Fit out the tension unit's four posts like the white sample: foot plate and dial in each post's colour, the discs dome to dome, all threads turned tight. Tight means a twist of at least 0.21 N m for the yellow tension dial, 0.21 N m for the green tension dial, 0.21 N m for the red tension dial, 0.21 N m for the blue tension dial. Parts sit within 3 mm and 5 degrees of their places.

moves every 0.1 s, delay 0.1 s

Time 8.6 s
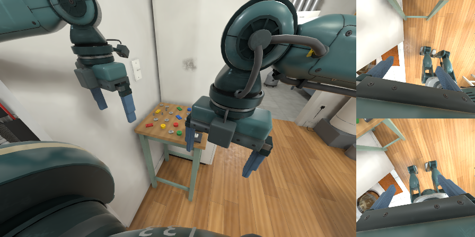C535 R521556290501600500586500449110e590513264 L457545318500600500587500450110e390506288 E531535

hold
R500502500 L500502500
R500507500e500507500 L500507500e500507500
R500514500e500515500 L500515500e500515500
R500521500e500521500 L500521500e500521500
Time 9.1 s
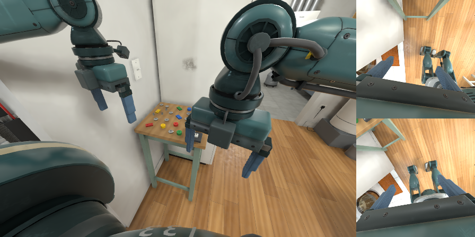C535 R521557290501600500586499449110e590513264 L457547318500600500587500450110e390506288 E531535

R500526500e501524501 L500526500e499524501
R500527500e501524501 L500526500e499524501
R500523500e500522500 L500523500e500522501
R500520500e500520500 L500521500e500521500
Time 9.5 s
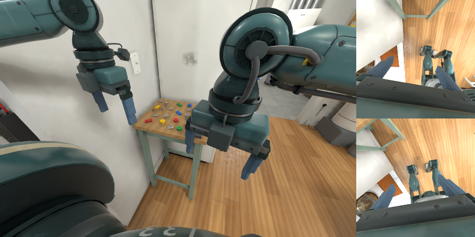C535 R516559293501600500586500449110e585514268 L453548322500600500586500450110e385507293 E531535

R500520500e500520500 L500520500e500521500
R500521500e500521500 L500520500e500521500
R500521500e500521500 L500520500e500520500
R500519500e500520500 L500519500e500519499
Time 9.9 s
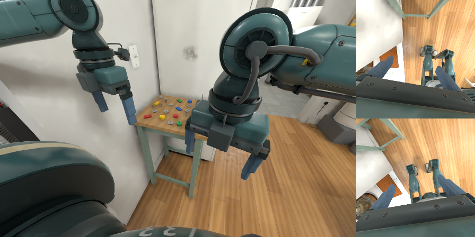C536 R518560291501600500586500449110e587515266 L455549319500600500586500450110e387508290 E531535

R500519500e500520500 L500519500e500519499
R500519500e500520500 L500520500e500520500
R500519500e500519500 L500520500e500520500
R500516500e499518499 L500516500e501518499
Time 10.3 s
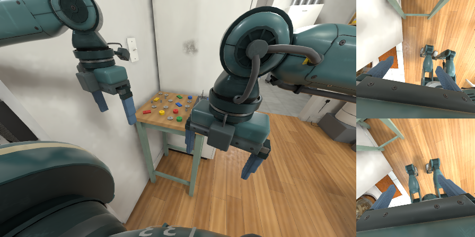C536 R520558288501600500586500449110e589514263 L457548316500600500587500450110e389506287 E531535

R500511500e499514499 L500510500e502513498
hold
hold
hold
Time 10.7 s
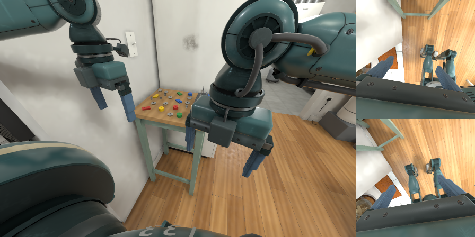C535 R522556290501600500586500449110e590513265 L458545319500600500587500450110e391505289 E531535

hold
hold
B500499501
R500500500 B502497503
B504493506
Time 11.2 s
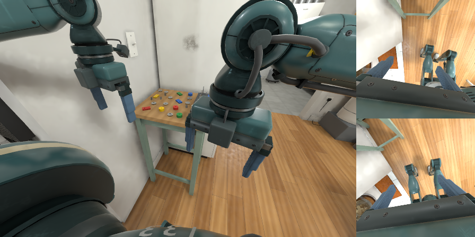C535 R522556290501600500586499449110e591513265 L458545318500600500587500450110e391506289 E531535

B507489509
B509485512
B511482516
B513479519
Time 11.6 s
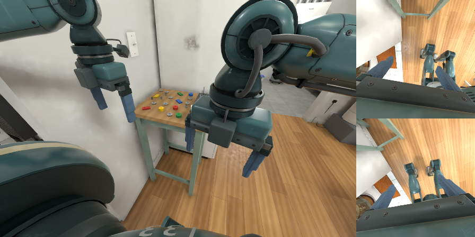C536 R525559287501600500585499448110e593517261 L462549316500600500586500449110e394509288 E531535

B515475522
B517472524
B519470526
B521468528
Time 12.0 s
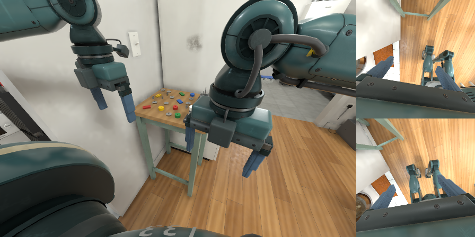C535 R523557292501600500587500450110e591514267 L459546319500600500587500451110e391507289 E531535

B522465531
B523463532
B523462533
B524461534
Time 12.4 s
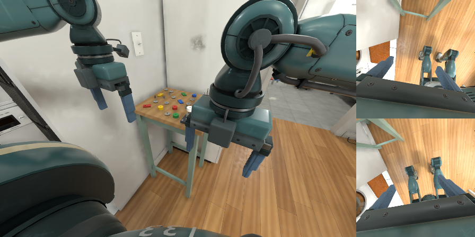C535 R522557291501600500587499451110e590515267 L458547318500600500588500452110e390507288 E531535

B525461535
B525461535
B525461535
B524461534
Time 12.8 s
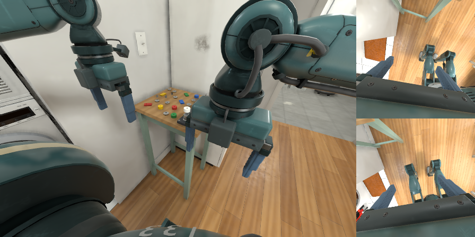C536 R524556289501600500587499450110e592513264 L461545317500600500587500451110e392506287 E531535

B524462533
B523464532
B522466531
B521467529
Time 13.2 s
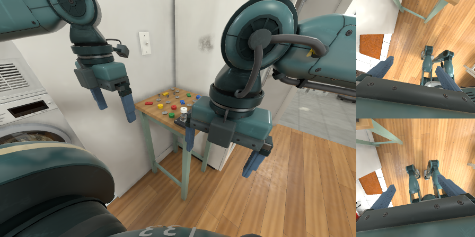C535 R522555292501600500586500449110e589512266 L458544320500600500587500451110e390504291 E531535

B519469527
B517472524
B515475522
B513478519
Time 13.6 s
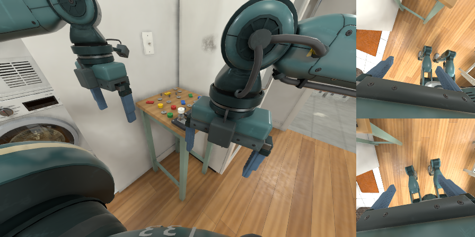C535 R522556285501600500586500450110e590514260 L458546313500600500587500451110e390506283 E531535

B511481516
B509485513
B507489510
B505493507
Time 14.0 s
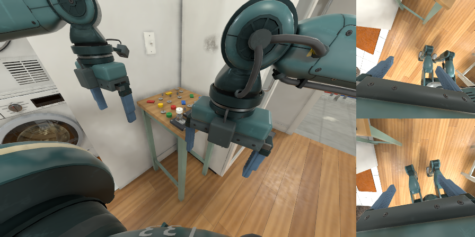C536 R521557291501600500586500449110e589514266 L458546319500600500587500450110e390507290 E531535

hold
hold
hold
hold
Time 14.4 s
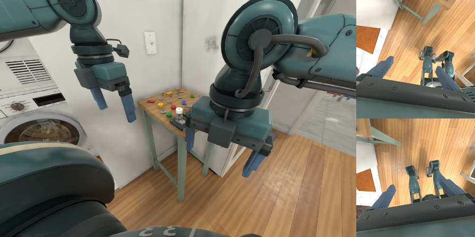C536 R520557291501600500586500449110e589514266 L457546319500600500587500450110e390507290 E531535

L498497504500496500500
L494492511499489500500
L488485519499480500500
L481480525499472501500
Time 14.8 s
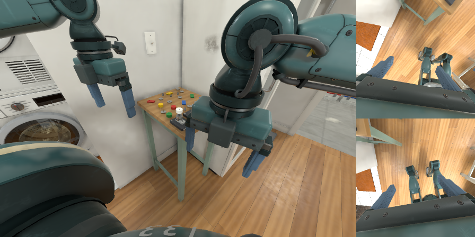C536 R521557291501600500586500449110e589514266 L456544322500600499591500459110e390506289 E531535

L475475529500465501500
L468471531500460501500
L464469530500458500500
L461469525501459500500
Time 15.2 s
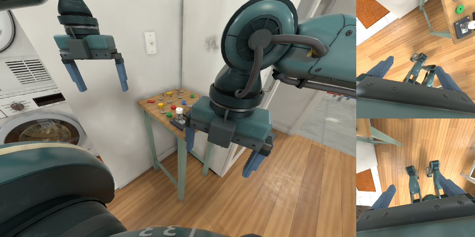C536 R521557291501600500586500449110e589514266 L444533334500600498599500510110e392500285 E531535

L462471520501462501500
L466474514501467501500
L473480509501475501500
L482487505501484501500
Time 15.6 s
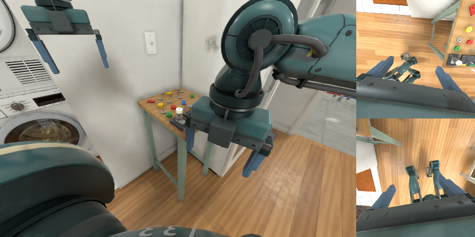C536 R521557291501600500586500449110e589514266 L429522342500600499581500558110e395494281 E531535

L491494502501492500500
hold
L500500500
hold
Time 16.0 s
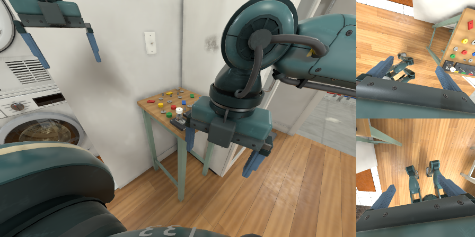C536 R521557291501600500586500449110e589514266 L425519343500600500574500567110e396493280 E531535

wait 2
B501499500
B505497500
B513494500
B521491500
B529487500
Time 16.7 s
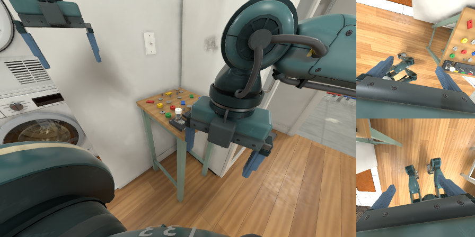C536 R521557291501600500586499449110e591514266 L426519343500600500575500567110e397493280 E531535

B536484500
B543481501
B549478501
B555475500
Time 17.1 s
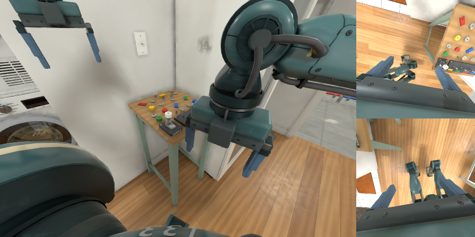C535 R524556293501600500585499448110e593513267 L430518345500600500575500566110e400492282 E531535

B559474500
B562472500
B564471500
B566470500
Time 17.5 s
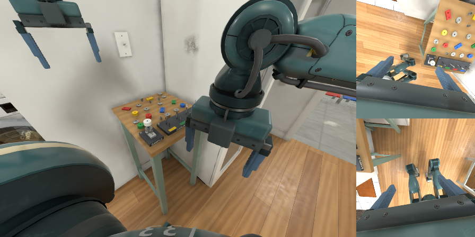C536 R522554297501600500586499448110e591512272 L427517350500600500575500566110e397490287 E531535

B567470500
B566470501
B565471501
B562472500
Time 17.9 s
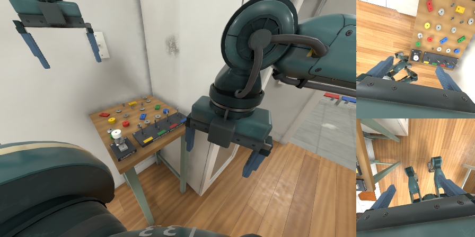C536 R524558292501600500586500449110e593516267 L429521343500600500574500567110e400494280 E531535

B559474500
B554476500
B549478500
B543480500
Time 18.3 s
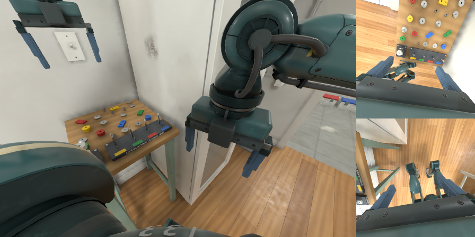C535 R524556293500600500586500448110e592513267 L429518346500600500575500566110e399492282 E531535

B537483500
B529487500
B522491500
B513494500
